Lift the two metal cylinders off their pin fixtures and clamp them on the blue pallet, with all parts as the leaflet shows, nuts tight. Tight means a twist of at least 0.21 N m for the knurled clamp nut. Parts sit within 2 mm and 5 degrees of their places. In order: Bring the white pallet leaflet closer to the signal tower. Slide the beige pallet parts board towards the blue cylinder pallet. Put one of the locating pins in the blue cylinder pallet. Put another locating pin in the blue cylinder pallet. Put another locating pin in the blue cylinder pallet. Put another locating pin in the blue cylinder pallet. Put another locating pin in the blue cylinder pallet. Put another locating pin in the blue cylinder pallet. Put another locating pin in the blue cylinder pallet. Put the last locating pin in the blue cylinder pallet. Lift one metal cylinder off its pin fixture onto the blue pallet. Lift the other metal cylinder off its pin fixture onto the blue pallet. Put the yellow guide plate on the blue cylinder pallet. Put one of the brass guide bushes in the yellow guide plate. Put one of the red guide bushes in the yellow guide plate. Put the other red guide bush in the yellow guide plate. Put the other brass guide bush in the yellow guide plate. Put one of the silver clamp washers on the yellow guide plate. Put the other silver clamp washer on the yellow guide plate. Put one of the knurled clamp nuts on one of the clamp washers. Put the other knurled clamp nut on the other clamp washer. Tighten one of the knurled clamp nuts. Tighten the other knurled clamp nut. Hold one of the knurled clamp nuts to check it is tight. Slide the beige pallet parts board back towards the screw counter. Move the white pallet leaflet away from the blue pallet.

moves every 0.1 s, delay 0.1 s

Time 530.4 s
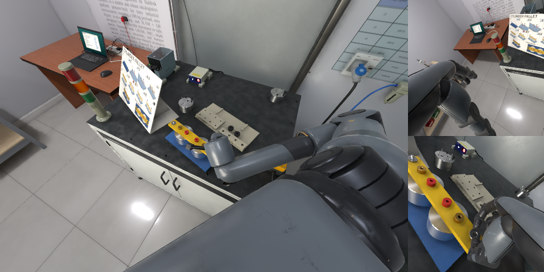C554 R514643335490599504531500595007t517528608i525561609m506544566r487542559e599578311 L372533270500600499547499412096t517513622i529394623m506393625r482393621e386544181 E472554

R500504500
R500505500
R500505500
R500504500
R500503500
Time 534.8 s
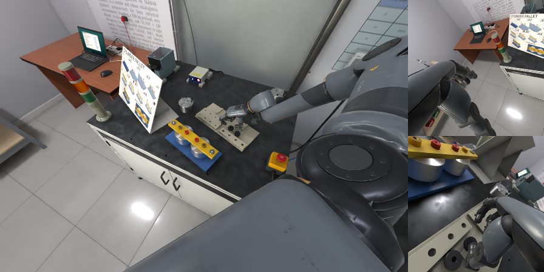C554 R539655381497600501409497541024t518518608i526574609m506544574r487540566e595544322 L372533270500600499547499412096t517513622i529394623m506393625r482393621e386544181 E472554

R503510505500494500500
hold
hold
R500500499
hold
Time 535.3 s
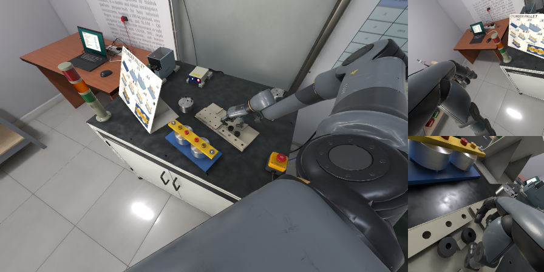C554 R541659384497600501405497531024t518518608i526574609m506544574r487540566e591547325 L372533270500600499547499412096t517513622i529394623m506393625r482393621e386544181 E472554

hold
hold
R501500500
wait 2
R499506500
R498512500
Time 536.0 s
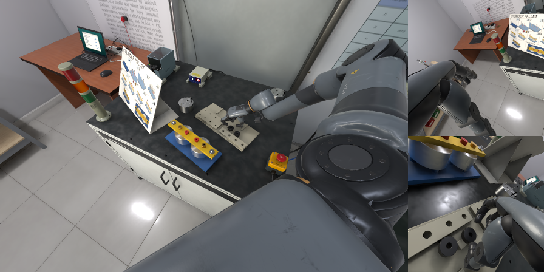C554 R541659384497600501405497531024t518518608i526574609m506544574r487540566e591547325 L372533270500600499547499412096t517513622i529394623m506393625r482393621e386544181 E472554

R498512499
R499508500
R500504500
hold
hold
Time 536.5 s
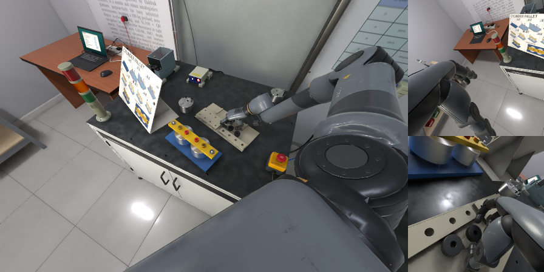C554 R541663384497600501405497531024t518518608i526574609m506544574r487540566e590551326 L372533270500600499547499412096t517513622i529394623m506393625r482393621e386544181 E472554

hold
Rt500503500i500497500
Rt500505500i500495500
Ri500495500
Ri500495500
Rt500502500i500495500
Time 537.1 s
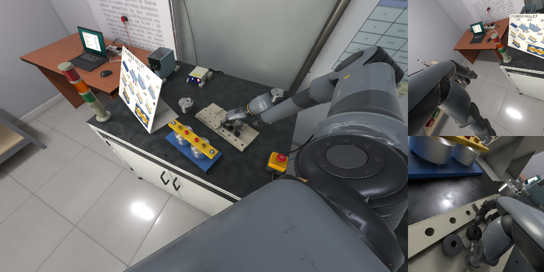C554 R541664384497600501405497531017t518523608i526569609m506544574r487540566e590551326 L372533270500600499547499412096t517513622i529394623m506393625r482393621e386544181 E472554

R500500500t500502500i500495500
Rt500501500i500499499
Rt500500499i500498498
Rt500503499i500496498m500500498r500500498
Rt500505499i499494498m500500497r500500497
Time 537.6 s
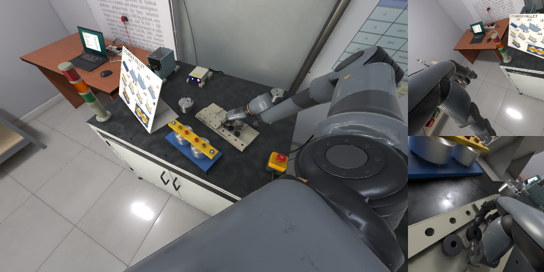C554 R541663384497600501405497531015t518524607i526566609m506544574r487540566e590551326 L372533270500600499547499412096t517513622i529394623m506393625r482393621e386544181 E472554

hold
Rt501506498i500493498m500500497r500500497
Rm500500497r500500497
Rm500500497
Rm500500497r500500497
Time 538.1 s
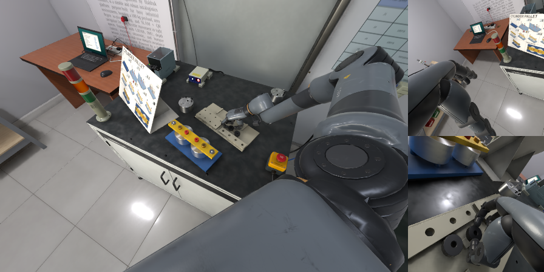C554 R541663384497600501405497531013t517525607i526565609m506544570r487540561e590551326 L372533270500600499547499412096t517513622i529394623m506393625r482393621e386544181 E472554

R500500500
R500497500m500500497r500501497
R500493500
R500491500m500500497r500501498
R500491500
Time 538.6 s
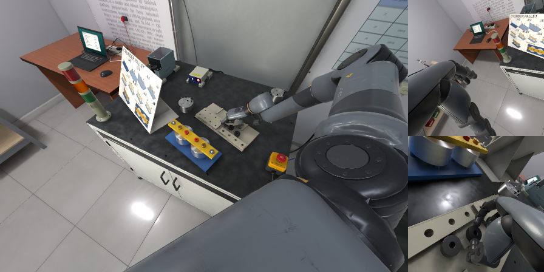C554 R541662384497600501405497531013t517526608i526565609m506544566r487541558e590549326 L372533270500600499547499412096t517513622i529394623m506393625r482393621e386544181 E472554

R500494500
Rm500501499r500501499
hold
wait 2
R500499500
hold
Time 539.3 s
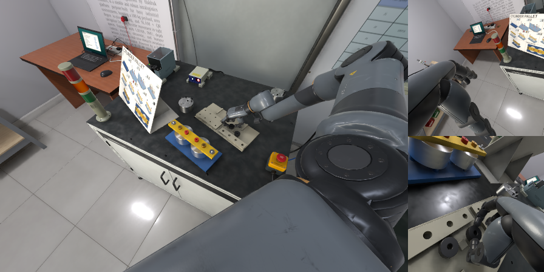C554 R541660384497600501405497531013t517526608i526565610m506545563r486542556e591548325 L372533270500600499547499412096t517513622i529394623m506393625r482393621e386544181 E472554

R499499500
hold
hold
hold
R494493499500502500500
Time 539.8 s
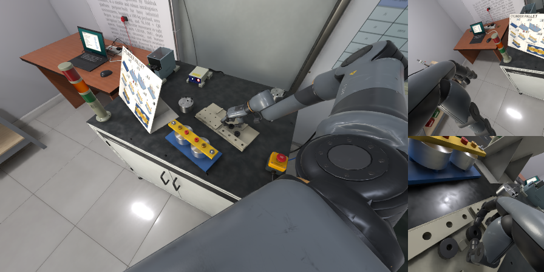C554 R541659384497600501405497531013t517526608i526565610m506545563r486542556e591548325 L372533270500600499547499412096t517513622i529394623m506393625r482393621e386544181 E472554

R486486498500505500500
R474482497500509500500
R464481496500513500500
R456480495500515500500
R452480495500516499500
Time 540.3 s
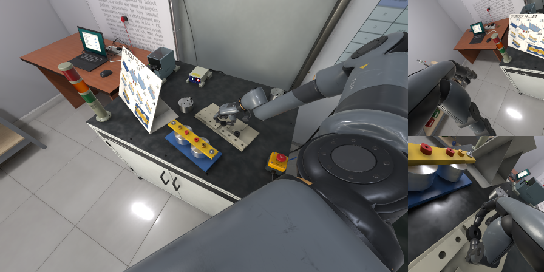C554 R528652383497600501411497546013t517526608i526565610m506545563r486542556e591544325 L372533270500600499547499412096t517513622i529394623m506393625r482393621e386544181 E472554

R451481494500517499500
R451482494501517500500
R452482494501517500500
R452482495501517500500
R451481495501517500500
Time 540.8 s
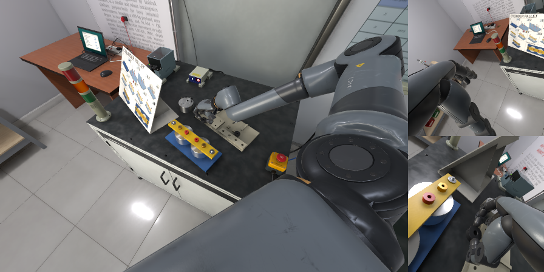C554 R502642380498600502430497571013t517526608i526565610m506545563r486542556e588546327 L372533270500600499547499412096t517513622i529394623m506393625r482393621e386544181 E472554

R451482495500516500500
R451483495500516500500
R453485495501516499500e460504517
R460489495501514499500
R469494496501511500500
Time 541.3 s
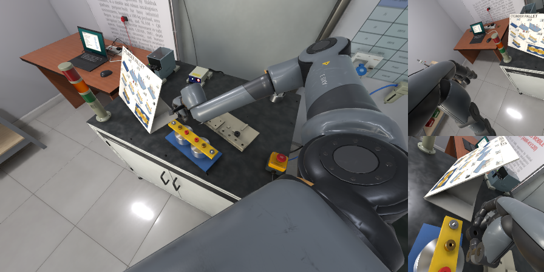C554 R476633377499600502454497589013t517526608i526565610m506545563r486542556e572550336 L372533270500600499547499412096t517513622i529394623m506393625r482393621e386544181 E472554

R480501498500507500500
R489505499500504500500
R497505499
hold
R500500500
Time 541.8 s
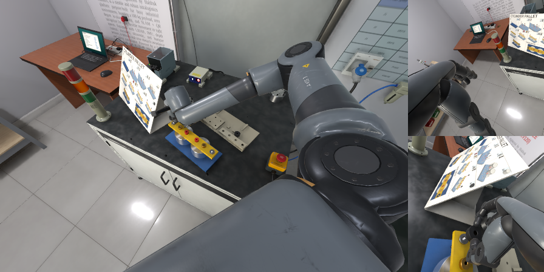C554 R468634376499600502463498593013t517526608i526566610m506545563r486542556e562553338 L372533270500600499547499412096t517513622i529394623m506393625r482393621e386544181 E472554

R500500500
hold
R500502501
R500505501
R500506501
R500505501
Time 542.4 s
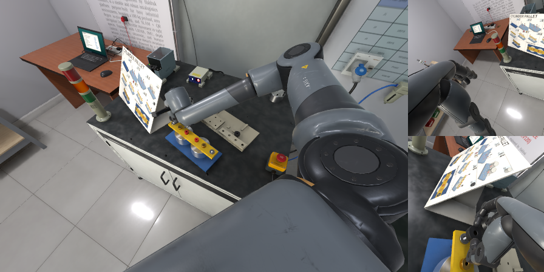C554 R468636377499600502463498593013t517526608i526566610m506545563r486542556e561553338 L372533270500600499547499412096t517513622i529394623m506393625r482393621e386544181 E472554

R500505501
R500505500
R500505500
R500505500
R500505500
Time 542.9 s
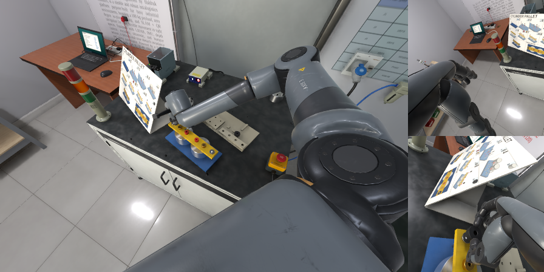C554 R468638377499600502463497593013t517526608i526566610m506545563r486542556e561555338 L372533270500600499547499412096t517513622i529394623m506393625r482393621e386544181 E472554

R500504500
R500500500
hold
hold
hold
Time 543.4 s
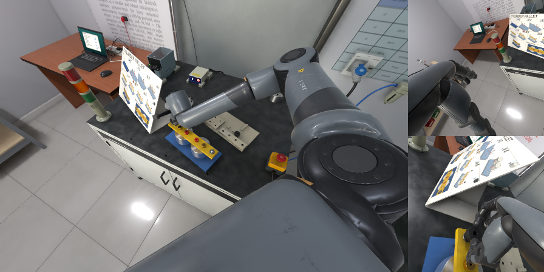C554 R468639377499600502463497593013t517526608i526565609m506545563r486542556e561556338 L372533270500600499547499412096t517513622i529394623m506393625r482393621e386544181 E472554

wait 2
Rt501503499i500495498
R500499500t500501500i500498500
Rt500499500i500501500
R500498500t500498500i500502500
R500494500t500497500i500503500
R503490500t500495500i500506500m500499502r500499502
R513491500t500494501i501507500m500500506r500499505
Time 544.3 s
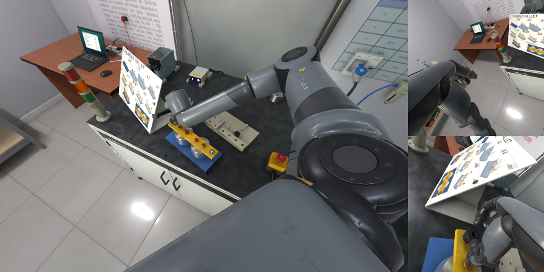C554 R468638377499600502463497593016t517524608i526567610m506545563r486542556e561555338 L372533270500600499547499412096t517513622i529394623m506393625r482393621e386544181 E472554

R526495500500499500500t500496500m500500506r500498508
R540502499i500503499m500500506
R549508499500498500500m500500505r500499505
R553512498m500499505r500500503e539491484
R552513498500498500500
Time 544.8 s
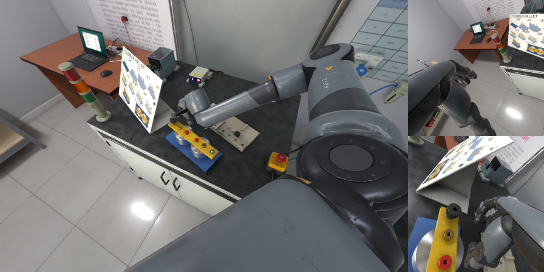C554 R487637376499600503461497592024t517519608i526574609m506544572r487540565e575552334 L372533270500600499547499412096t517513622i529394623m506393625r482393621e386544181 E472554

R551514498
R552515498499499500500
R551514499499498500500
R552514499
R552514499500499500500
